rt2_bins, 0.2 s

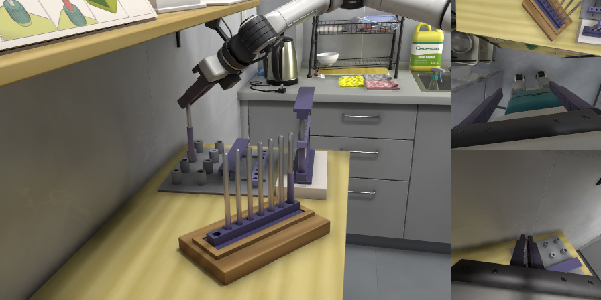R 665 -404 228, 61 -49 -62, -62 -78 0, 8. L 210 35 327, 0 0 -100, 0 -100 0, 128. Camera 600 649 493, -2 -94 -35, -100 4 -4

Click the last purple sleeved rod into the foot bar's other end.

0 122 163 129 127 128 124 255 128 128 128 128 128 128 0
